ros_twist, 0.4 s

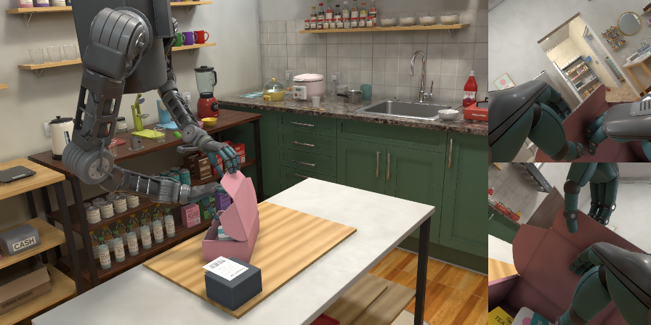R 232 62 156, 64 6 -77, 76 7 64, 90, tips 15 -6 124, 21 99 125, 4 99 125, -13 101 121. L 240 100 263, 40 -45 -80, -52 61 -60, 41, tips 15 -18 125, 20 -74 125, 4 -75 125, -13 -75 122. Base. Camera 358 -1312 768, -4 95 -32, 100 2 -7

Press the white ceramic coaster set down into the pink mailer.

right_twist: {linear: {x: 0.003, y: -0.011, z: -0.068}, angular: {x: 0.00, y: 0.00, z: 0.04}}
right_gripper: {position: 0.089}
right_thumb: {thumb_x: 0.000, thumb_y: 0.000, thumb_z: 0.000}
right_index: {index_x: 0.000, index_y: 0.000, index_z: 0.000}
right_middle: {middle_x: 0.000, middle_y: 0.000, middle_z: 0.000}
right_ring: {ring_x: 0.002, ring_y: -0.004, ring_z: 0.001}
left_twist: {linear: {x: -0.041, y: 0.007, z: -0.084}, angular: {x: -0.20, y: -0.19, z: 0.05}}
left_gripper: {position: 0.038}
left_thumb: {thumb_x: 0.000, thumb_y: 0.000, thumb_z: 0.000}
left_index: {index_x: 0.000, index_y: 0.000, index_z: 0.000}
left_middle: {middle_x: 0.000, middle_y: 0.000, middle_z: 0.000}
left_ring: {ring_x: 0.000, ring_y: 0.000, ring_z: 0.000}
cmd_vel: {linear: {x: 0.000, y: 0.000}, angular: {z: 0.000}}
